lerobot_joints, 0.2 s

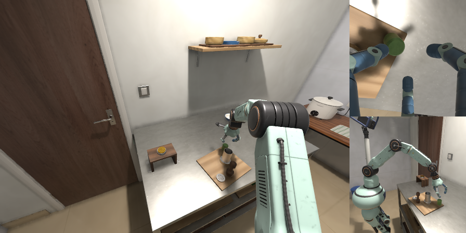R joints 27 42 80 1 34 46, 590 -318 128, 28 -19 -94, 24 -94 26, 60, tips 0 -38 147, 33 19 147, -33 19 147. Torso joints 311. Base. Camera 56 189 733, 81 -20 -55, -24 -97 0
{"j1.pos": 27.4, "j2.pos": 41.7, "j3.pos": 80.5, "j4.pos": 0.5, "j5.pos": 33.6, "j6.pos": 46.4, "grip.pos": 42, "thumb_x.pos": 0.0, "thumb_y.pos": -38.2, "thumb_z.pos": 146.7, "index_x.pos": 32.8, "index_y.pos": 19.0, "index_z.pos": 146.6, "middle_x.pos": -32.7, "middle_y.pos": 19.0, "middle_z.pos": 146.5, "t1.pos": 310.6, "forward.pos": 0.0, "left.pos": 0.0, "turn_left.pos": 0.0}

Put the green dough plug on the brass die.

{"j1.pos": 27.3, "j2.pos": 43.1, "j3.pos": 81.0, "j4.pos": 0.4, "j5.pos": 31.7, "j6.pos": 46.6, "grip.pos": 42, "thumb_x.pos": 0.0, "thumb_y.pos": -38.2, "thumb_z.pos": 146.7, "index_x.pos": 33.0, "index_y.pos": 19.1, "index_z.pos": 146.6, "middle_x.pos": -32.9, "middle_y.pos": 19.2, "middle_z.pos": 146.5, "t1.pos": 310.6, "forward.pos": -0.1, "left.pos": 0.0, "turn_left.pos": 0.0}
